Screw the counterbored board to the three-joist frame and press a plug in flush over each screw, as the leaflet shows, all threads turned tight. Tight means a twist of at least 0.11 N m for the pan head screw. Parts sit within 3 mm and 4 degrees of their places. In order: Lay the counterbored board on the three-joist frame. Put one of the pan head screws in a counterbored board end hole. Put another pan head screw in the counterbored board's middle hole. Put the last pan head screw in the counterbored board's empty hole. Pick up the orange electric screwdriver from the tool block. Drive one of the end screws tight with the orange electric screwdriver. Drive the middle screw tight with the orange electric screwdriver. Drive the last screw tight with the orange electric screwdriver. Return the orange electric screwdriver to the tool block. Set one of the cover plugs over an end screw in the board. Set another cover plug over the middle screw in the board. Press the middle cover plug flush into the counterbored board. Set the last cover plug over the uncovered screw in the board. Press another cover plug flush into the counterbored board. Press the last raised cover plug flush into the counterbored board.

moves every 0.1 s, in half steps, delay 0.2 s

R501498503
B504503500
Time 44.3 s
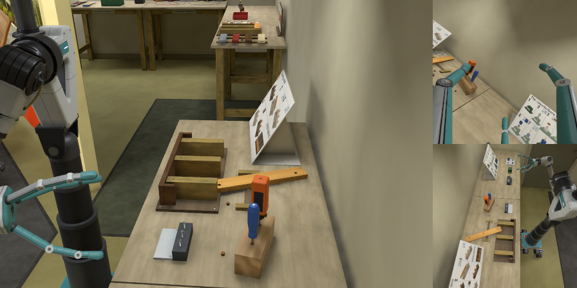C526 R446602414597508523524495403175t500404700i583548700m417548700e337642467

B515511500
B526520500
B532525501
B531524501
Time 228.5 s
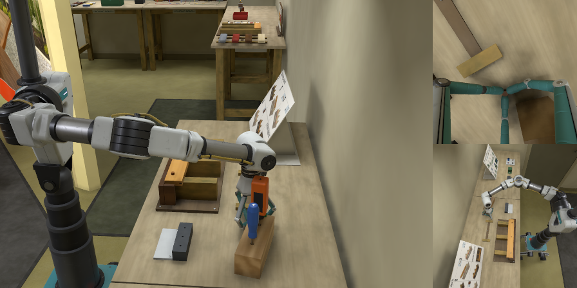C526 R527699516500600500544500410008t500490667i509505667m491505667e452597477

R494454508
R489434521
R477428540
R464424567
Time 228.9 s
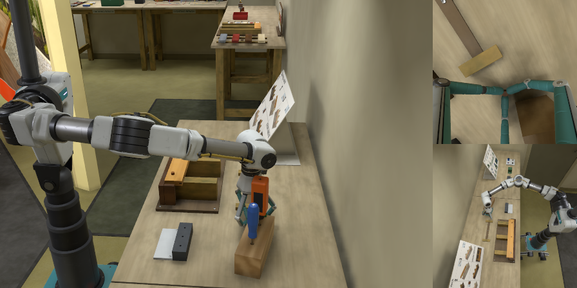C526 R528696516500600500544500410008t500491667i509505667m491505667e452596477

R449426592e498446516
R442430610e501444529
R436436619
R435444622
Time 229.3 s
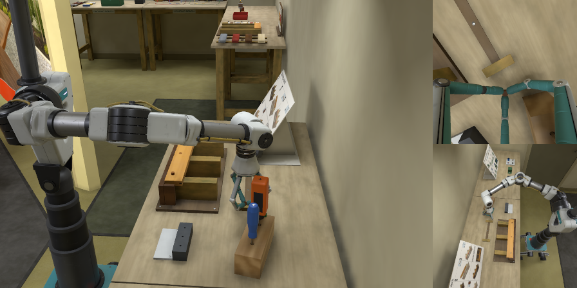C526 R523685525500600500544500410008t500491667i509505667m491505667e451588477

R432450623
R431456625
R431460625
R430464627e509468567
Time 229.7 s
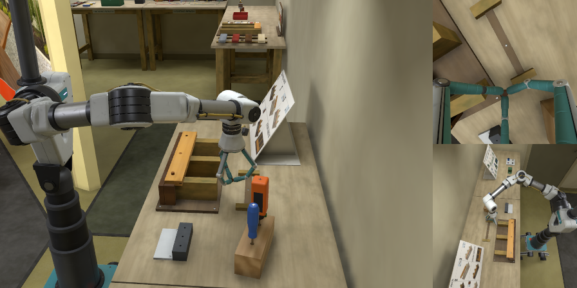C526 R513675545500600500544500410008t500491667i509505667m491505667e452580484

R430466627e509468573
R430468629e508474575
R430472629e509480579
R430474629
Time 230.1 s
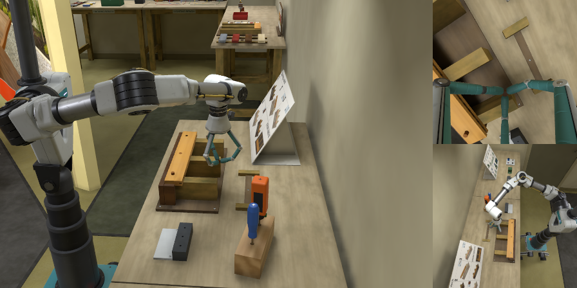C526 R502669565500600500544500410008t500491667i509505667m491505667e453574495

R430476629
R429478631
R429482631
R431486632
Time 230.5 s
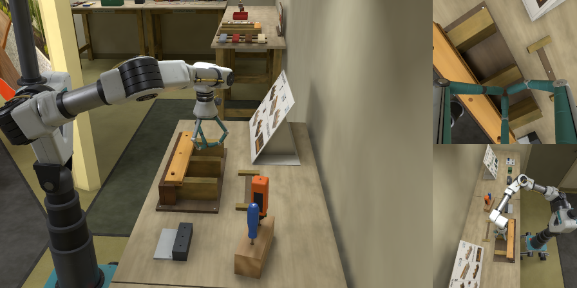C526 R491665586500600500544500410008t500491667i509505667m491505667e454570509

R430492629e490496602
R434498624
R438504613
R451514588
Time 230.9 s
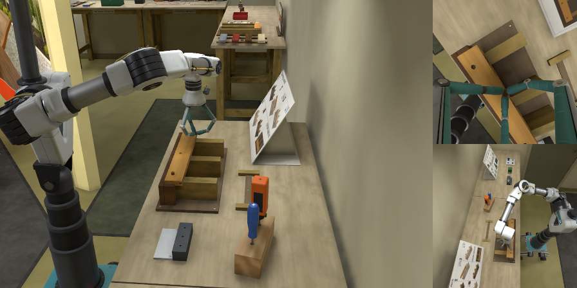C526 R480663608500600499544500410008t500491667i509505667m491505667e454569525

R467520560
R482516534
hold
hold
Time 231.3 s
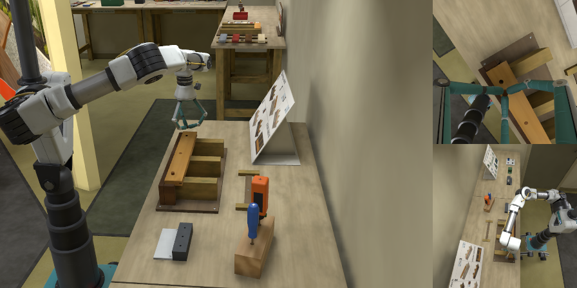C526 R472665623500600499544500410008t500491667i509505667m491505667e452570539

hold
hold
hold
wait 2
R498514499
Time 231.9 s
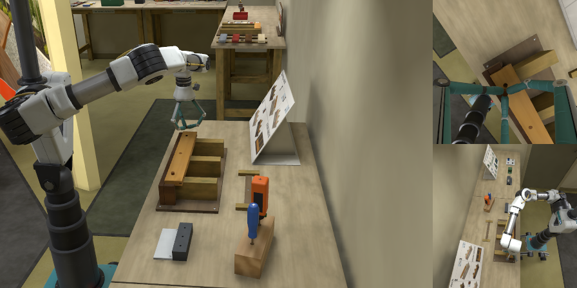C526 R471666625500600500544500410008t500491667i509505667m491505667e452571541

R498528499
R498536499
R500534500
R499528502
R497520501t500501500i498498498m503499498
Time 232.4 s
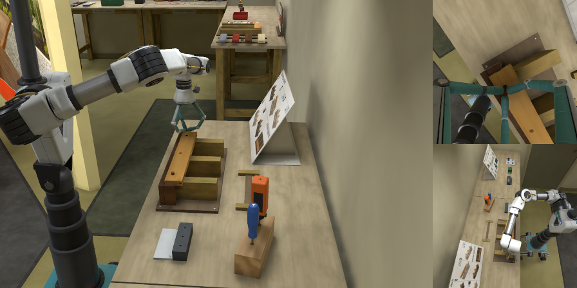C526 R471669625500600500544500410008t500491667i509505667m491505667e453573541

R497512501i499499500m501500500
Rt500499500i500501500m499500500
Ri501501500m499500500
Rt500498500i502501500m498501500
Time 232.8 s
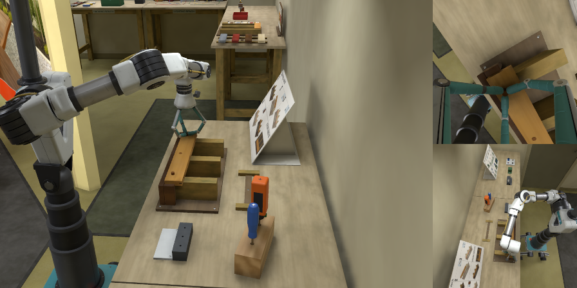C526 R471674625500600500544500410008t500490667i509505667m491506667e453575542

Rt500497500i502501500m498501500
Ri502501500m498501500
hold
hold
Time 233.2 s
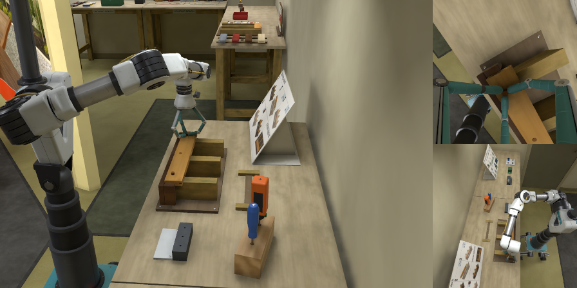C526 R471674625500600500544500410014t500487667i512507668m488507668e453575542

hold
R497490501
R497484501t500499500
R497480501
R496484498
hold
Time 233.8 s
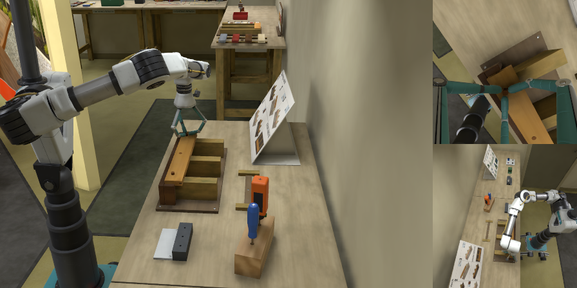C526 R471673625500600500544500410016t500486667i512507668m487507668e453575541

hold
hold
Rt500503500i498499500m503499500
Rt500505500i496497500m504498500
Rt500505500i496497500m504498500
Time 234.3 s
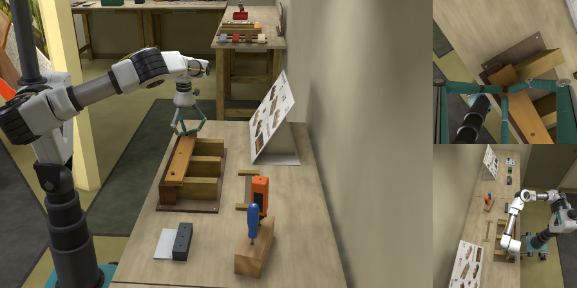C526 R471671625500600500544500410016t500485667i512507668m487507668e453574541

Rt500502498i497498498m503498498
Rt500508495i490495494m510494494
Rt500502499i498499499m502499499
Rt500505499i494497498m505497498
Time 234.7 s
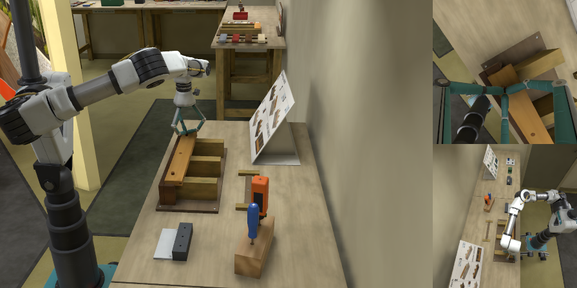C526 R471671625500600500544500410004t500491666i507504666m493504666e453574541

R497500501t500498502i502502502m498501502
R497504501t500498502
R497508501
R497508501
R497508501
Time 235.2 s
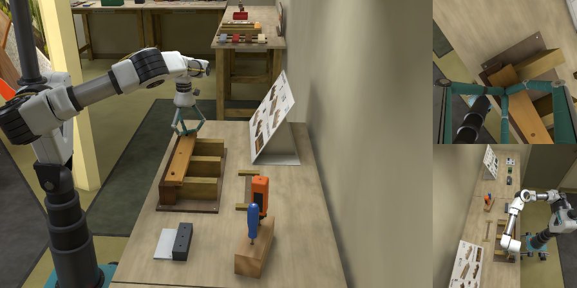C526 R471672625500600500544500410003t500492667i507504667m493504667e453574541

R497508501
R497510501
R497514501i500500501
R497516501m500500502
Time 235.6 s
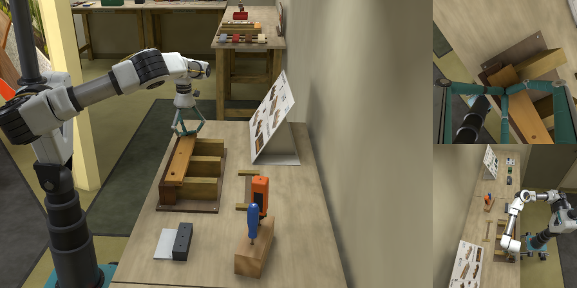C526 R471673625500600500544500410004t500492667i508504667m493504667e453575541

R497518501t500499501i500500502
R497522501
R497526501m499501503
R497528501i500500503
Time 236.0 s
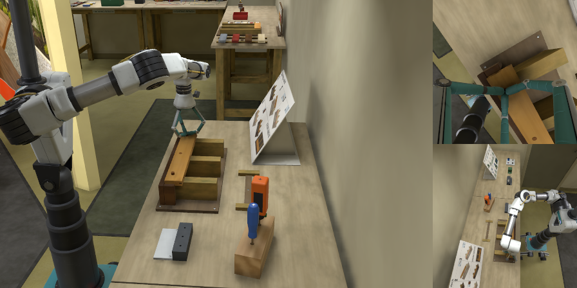C526 R471674625500600500544500410003t500492667i508504666m494504666e453575541

R497530501i500500504
R498530499t500499503
R498530499t500498502i500500502m499500502
Rt500501500i496498499m503498499
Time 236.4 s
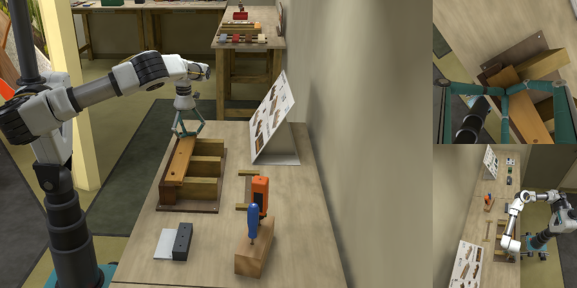C526 R471675625500600501544500410003t500493665i508505666m494504666e454576541

Rt500504499i493496497m507496497
R498528499t500507497i489494495m510494495
Rt500510495i486491493m514491493
Ri487492494
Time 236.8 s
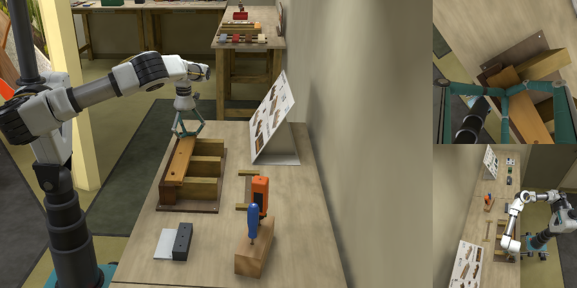C526 R471675625500600501544500410000t500494663i506504664m495503663e454577542

Rm513493495
hold
Rt500509497i488493495
R499512497t500507498i489494496m511494496
R498492499t500501501i497498500m503499500e496488498
R496474494t500494504i505503503m495504503e495478491
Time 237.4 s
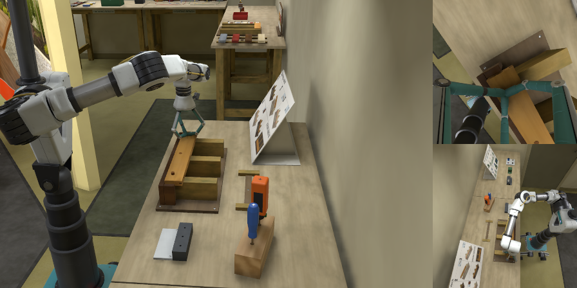C526 R471675625500600500544500410000t500495662i505503663m496502662e454577542

R495458481t500491505i508505504m491506504
R492446456t500493503
R491446421m496502502
R488452391
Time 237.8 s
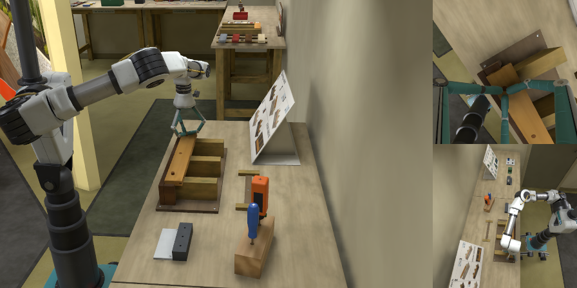C526 R471672623500600500544500410012t500487667i511506667m489506667e453574541

R487458369
R487466358e490460362
R486472356
R487480354
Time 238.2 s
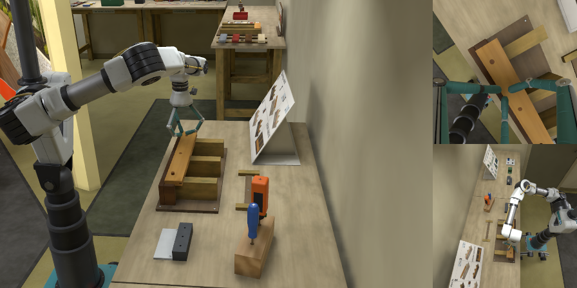C526 R469664606500600500544500410016t500486667i513507668m487507668e453566525

R484484355
R487490354e466492363
R486494356e459496364
R486504360e454504369
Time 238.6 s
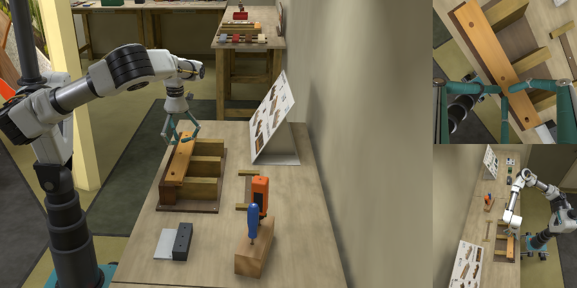C526 R467661582500600501544500410016t500486667i513507668m487507668e449562501

R485514368e454514380
R488522391e460518402
R491528423
R494526456
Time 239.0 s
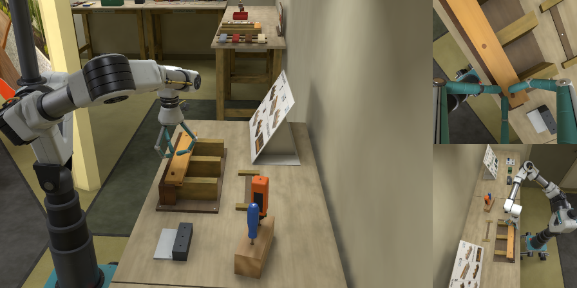C526 R465662558500600501544500410016t500486667i513507668m487507668e442561479

R495518481
hold
hold
hold
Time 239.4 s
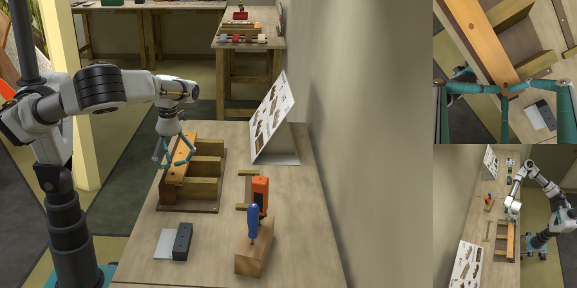C526 R464666550500600500544500410016t500486667i513507668m487507668e439564471

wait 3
R499508502
R501518503
R501526503
R501526503
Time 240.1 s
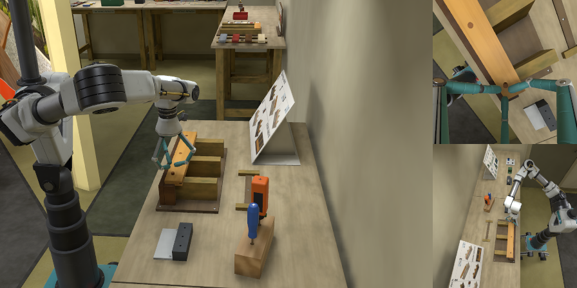C526 R464666550500600500544500410016t500486667i513507668m487507668e439564471

R498518504
R497510503
hold
Rt500503500i497499500m503499500
